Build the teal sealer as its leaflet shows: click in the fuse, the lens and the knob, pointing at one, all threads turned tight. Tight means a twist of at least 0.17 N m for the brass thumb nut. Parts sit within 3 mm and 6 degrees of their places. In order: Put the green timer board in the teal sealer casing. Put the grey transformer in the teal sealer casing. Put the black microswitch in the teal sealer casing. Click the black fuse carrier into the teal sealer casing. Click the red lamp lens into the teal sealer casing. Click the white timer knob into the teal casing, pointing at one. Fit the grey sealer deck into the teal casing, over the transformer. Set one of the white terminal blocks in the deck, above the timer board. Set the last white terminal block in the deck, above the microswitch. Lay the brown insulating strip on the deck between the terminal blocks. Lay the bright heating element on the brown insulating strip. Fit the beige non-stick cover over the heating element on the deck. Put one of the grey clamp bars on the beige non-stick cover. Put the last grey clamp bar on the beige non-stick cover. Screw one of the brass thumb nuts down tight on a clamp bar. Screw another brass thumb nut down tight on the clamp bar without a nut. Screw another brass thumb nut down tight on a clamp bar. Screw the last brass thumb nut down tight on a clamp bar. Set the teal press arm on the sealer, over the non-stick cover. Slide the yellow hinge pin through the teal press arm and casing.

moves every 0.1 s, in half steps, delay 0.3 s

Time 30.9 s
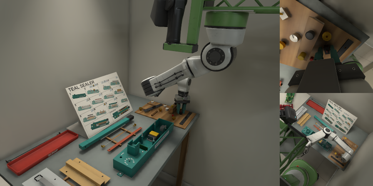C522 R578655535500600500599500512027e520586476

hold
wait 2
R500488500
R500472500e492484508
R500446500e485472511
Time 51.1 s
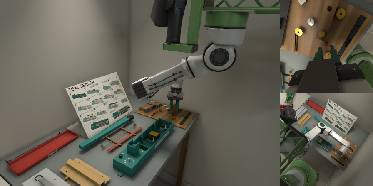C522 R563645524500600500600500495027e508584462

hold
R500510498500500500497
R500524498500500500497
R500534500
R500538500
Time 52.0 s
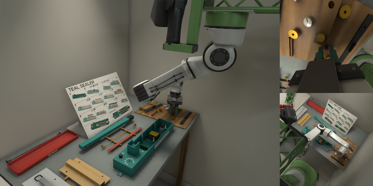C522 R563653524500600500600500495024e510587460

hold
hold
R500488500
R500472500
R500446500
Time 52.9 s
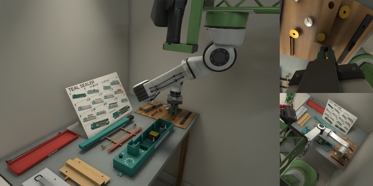C522 R562649524500600500600500496013e509586461

R469424446498476500500e460462464
R458454427498468500500e453462439
R453480419498464500500e459482415
R449496417500462500500e464484402
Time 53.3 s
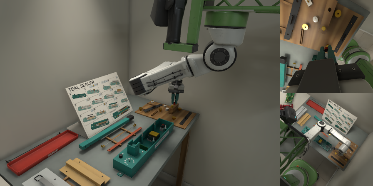C522 R561629521500600501600500500013e504578461

R449498417500462500500e466474398
R447500415498462500500e474480390
R447500417498462498500e489494383
R447500417498462500500e499498378
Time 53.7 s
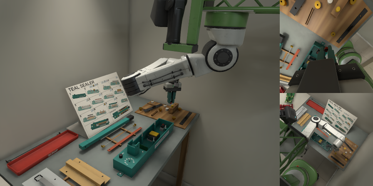C522 R552623505500600501597500525013e495573445

R447500417498464500500e509494376
R447500417500464500500e517490375
R447500417500462500500
R451500417500462500500
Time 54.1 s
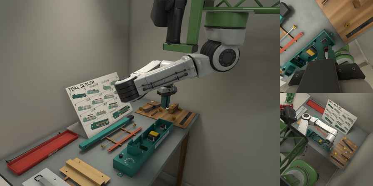C522 R540623487500600501586500551013e493570420

R451498417498462500500
R453500415498462500500
R455500413500462500500e563476387
R457500411500464500500
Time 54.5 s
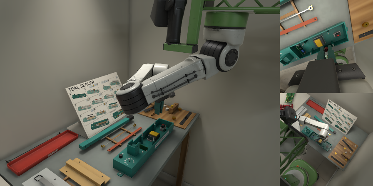C522 R529623469500600501569499573013e498568392

R459498407498464500500
R463500406500462500500
R467500406500462502500
R470502404500462500500
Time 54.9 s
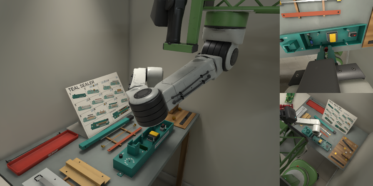C522 R520623451500600501546499589013e512563368

R471508406498464500500
R478538427498472500500e583518459
R487568451500482500500e561538486
R493576478500490500500e534538498
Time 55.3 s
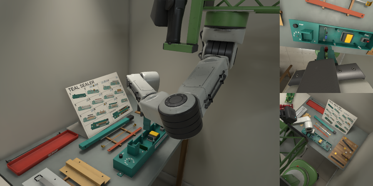C522 R513623431500600501520499598013e532559350

R498566492
R500546500
R502526500
R500512500
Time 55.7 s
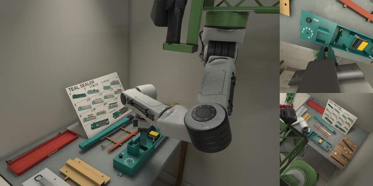C522 R509635419500600501504499600013e545564345

hold
hold
hold
hold
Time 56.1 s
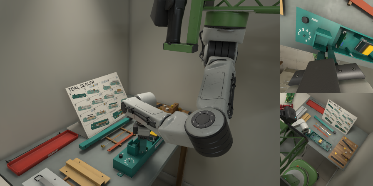C522 R509642419500600500504500600013e546568346

R500502502
R500508502
R502510500500500502500
R502508500
R500508500
R500508500
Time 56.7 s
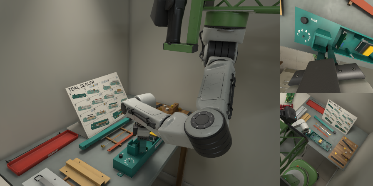C522 R509643419500600500504500600013e546568346

hold
hold
hold
R500506500
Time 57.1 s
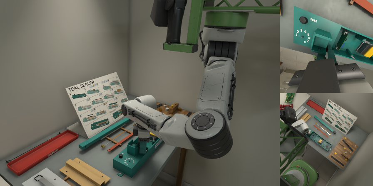C522 R509644419499600500504500600013e547569346

R500510500
R500514500
R500516500
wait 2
R500510500
R500504500
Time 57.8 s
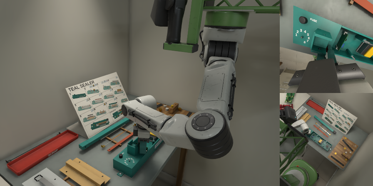C522 R509645419499600500504500600013e547569346

R500500500
R500496500
hold
hold
R500496500500500500510
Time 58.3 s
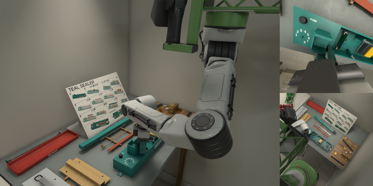C522 R509645419499600500504500600013e547570346

R500496500500500500509
hold
hold
hold
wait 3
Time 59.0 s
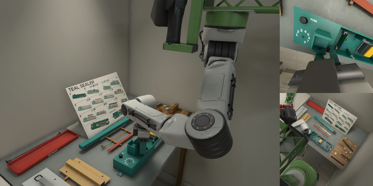C522 R509644419499600500504500600022e546569346

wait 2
R500486500
R500470500
R500444500
R502424504500502500513
R507414516500504498500
R514422537500508498500e453468509
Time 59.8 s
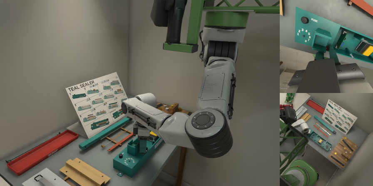C522 R509641419499600500504500600022e546568346

R524452566500512496500
R535482592498518494500
R540498604498520494500
R540500604498520494500
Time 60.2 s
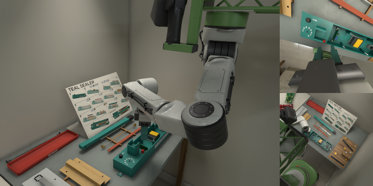C522 R511625423500600500507500600034e541561345

R540500602500520494500
R538500604500522494500e415530613
R540500602498520494500e419520623
R540500602498520494500e418496629
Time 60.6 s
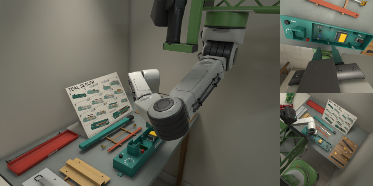C522 R518622443504600499521500598035e520567361

R540500602498520496500e430492634
R538500602498520496500e450502637
R540500602498520494500e468512634
R538498602498520494500
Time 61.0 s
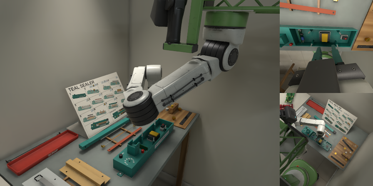C522 R526623465508600497535500594035e502571387

R538498602498522494500
R538500602498522496500
R538500602498520496500
R538498602498520496500e513490621
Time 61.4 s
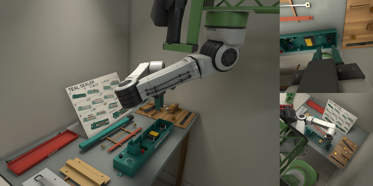C522 R534622487511599493549500587035e494572416

R538498602498520496500e519486617
R538500602498520496500e528486612
R538500602498520496500e538486610
R536500602498520496500e544482607
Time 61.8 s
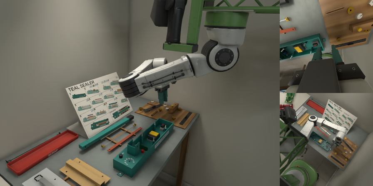C522 R543622509514598489562500579035e495572444

R534508600496520496500e550484601
R533522594498518498500e555488591
R524552568500514498500
R512578539500508500500
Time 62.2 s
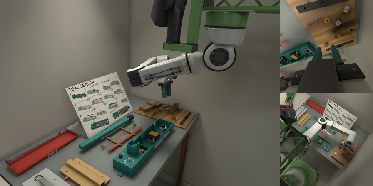C522 R551622531515598484573500568035e503569468

R501582516
R500570506
R496548500502500500500
R498528500
